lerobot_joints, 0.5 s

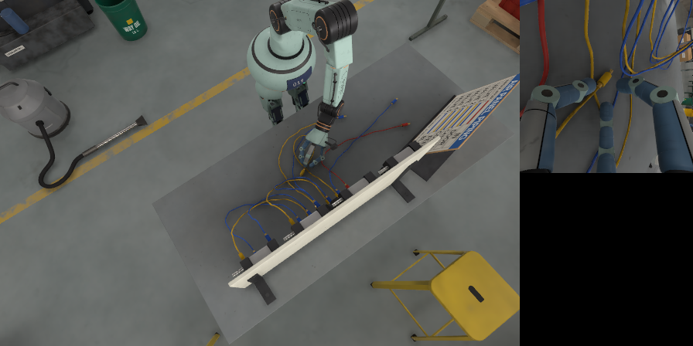R joints 9 45 124 58 -50 53, 466 -240 888, 37 -72 -59, -63 -66 41, 30, tips 0 -23 147, 19 11 147, -20 12 147. Torso joints 314. Base. Camera 835 -601 2083, -35 14 -93, 55 83 -8
{"j1.pos": 8.5, "j2.pos": 45.2, "j3.pos": 123.6, "j4.pos": 58.3, "j5.pos": -50.0, "j6.pos": 53.4, "grip.pos": 21, "thumb_x.pos": 0.0, "thumb_y.pos": -22.9, "thumb_z.pos": 146.7, "index_x.pos": 19.3, "index_y.pos": 11.1, "index_z.pos": 146.7, "middle_x.pos": -20.0, "middle_y.pos": 11.7, "middle_z.pos": 146.9, "t1.pos": 313.7, "forward.pos": 0.0, "left.pos": 0.0, "turn_left.pos": 0.0}

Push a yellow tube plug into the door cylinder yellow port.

{"j1.pos": 11.3, "j2.pos": 47.9, "j3.pos": 119.8, "j4.pos": 56.6, "j5.pos": -49.0, "j6.pos": 52.5, "grip.pos": 14, "thumb_x.pos": 0.0, "thumb_y.pos": -18.4, "thumb_z.pos": 145.2, "index_x.pos": 14.3, "index_y.pos": 8.1, "index_z.pos": 144.7, "middle_x.pos": -14.0, "middle_y.pos": 8.2, "middle_z.pos": 144.9, "t1.pos": 313.7, "forward.pos": 0.0, "left.pos": 0.0, "turn_left.pos": 0.0}
